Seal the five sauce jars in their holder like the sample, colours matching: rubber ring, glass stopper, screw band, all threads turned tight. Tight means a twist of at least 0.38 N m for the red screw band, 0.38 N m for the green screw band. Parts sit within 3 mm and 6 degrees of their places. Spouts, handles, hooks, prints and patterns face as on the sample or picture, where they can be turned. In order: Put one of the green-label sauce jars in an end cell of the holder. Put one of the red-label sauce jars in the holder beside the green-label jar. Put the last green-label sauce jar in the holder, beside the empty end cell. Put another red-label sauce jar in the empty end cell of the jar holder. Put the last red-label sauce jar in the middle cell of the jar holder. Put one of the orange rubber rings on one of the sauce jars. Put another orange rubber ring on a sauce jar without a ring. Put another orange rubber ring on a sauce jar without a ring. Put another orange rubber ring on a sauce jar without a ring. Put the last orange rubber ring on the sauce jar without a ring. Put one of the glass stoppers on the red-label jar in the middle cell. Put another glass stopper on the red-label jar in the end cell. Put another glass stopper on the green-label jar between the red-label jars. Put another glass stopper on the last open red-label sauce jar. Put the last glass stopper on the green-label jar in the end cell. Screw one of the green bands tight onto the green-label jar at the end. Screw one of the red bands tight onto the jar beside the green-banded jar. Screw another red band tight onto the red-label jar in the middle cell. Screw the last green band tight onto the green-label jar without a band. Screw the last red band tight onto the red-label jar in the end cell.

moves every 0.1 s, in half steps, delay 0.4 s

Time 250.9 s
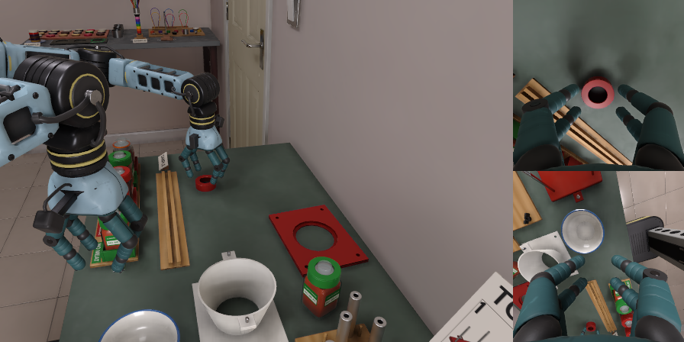C531 R448588343500600501400500507035t519474631i519525631m481525631r481475631e410540276 L467627457500600500590500456052t519534631i519466631m481466631r481534631e397567488

hold
hold
hold
Lt500494500i500506500m500506500r500494500
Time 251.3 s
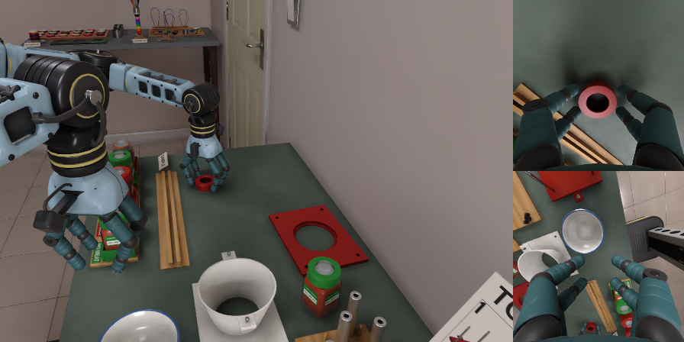C531 R448588343500600501400500507035t519474631i519525631m481525631r481475631e410540276 L467630457500600500590500456052t519534631i519466631m481466631r481534631e397569487

Lt500488500i500512500m500512500r500488500
Lt500489500i500512500m500512500r500488500
Lt500497499i500505499m500505499r500495499
Lt500491497i500515496m500516496r500486496
Lt500483494i500527490m500528489r500474490
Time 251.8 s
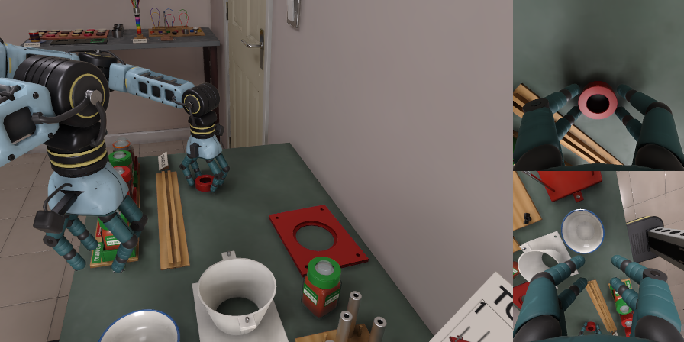C531 R448588343500600501400500507035t519474631i519525631m481525631r481475631e410540276 L467631457500600500590500456046t519531631i519469631m481469631r481532631e397569487

L497496501500498500500t500480493i500531488m500532487r500470488
L497482501500490500500m500530487
L493462501500476500500i500529488
L477436506500442500500
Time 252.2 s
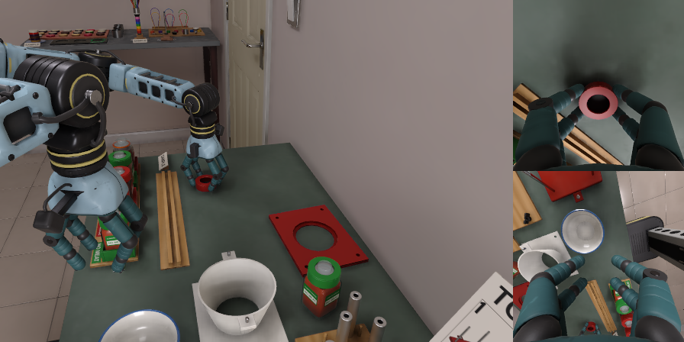C531 R448588343500600501400500507035t519474631i519525631m481525631r481475631e410540276 L467631457500600500590500456035t519526630i519474631m481474631r481526631e397569487

L456418512500406500500
L430416519500376500500
L412422523500362500500
L398434530500356500500
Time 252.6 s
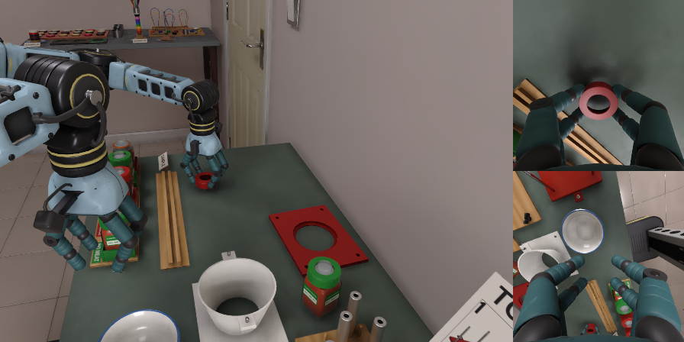C531 R448588343500600501400500507035t519474631i519525631m481525631r481475631e410540276 L466626457500600500594500467034t519525630i519475631m481475631r481526630e396567489

L391442531499356502500
L386448532499354502500
L384452532499354502500
L382454531499354502500
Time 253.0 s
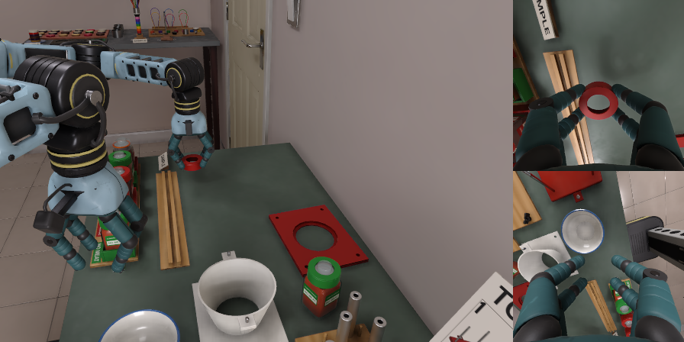C531 R448588343500600501400500507035t519474631i519525631m481525631r481475631e410540276 L455614460501600500594499533034t519525630i519475631m481475631r481526630e388565498

L382454531499354502500
L381458532498354504500
L383462533496356503500
L389474530498366504500
